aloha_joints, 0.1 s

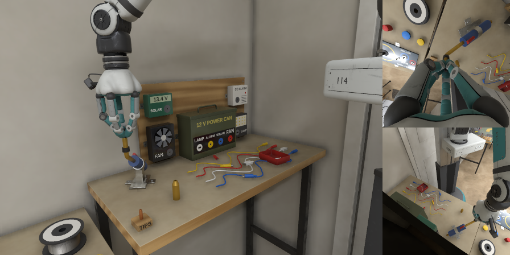R joints 23 42 88 0 49 157, 614 -229 1059, 0 0 -100, -100 -1 0, 4, tips 0 -11 147, 9 -3 151, 5 8 150, -6 8 149, -10 -4 148. Torso joints 844. Camera 529 363 1194, -14 -96 -23, -99 15 -4
[0.394, 0.737, 1.544, 0.002, 0.860, 2.733, 0.03, 0.000, -0.011, 0.147, 0.009, -0.003, 0.151, 0.005, 0.008, 0.150, -0.006, 0.008, 0.149, -0.010, -0.004, 0.148, 0.844]

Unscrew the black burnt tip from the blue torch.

[0.393, 0.738, 1.544, 0.001, 0.860, 2.342, 0.00, 0.000, 0.005, 0.138, -0.015, 0.005, 0.129, -0.007, -0.010, 0.132, 0.008, -0.010, 0.133, 0.013, 0.004, 0.132, 0.844]
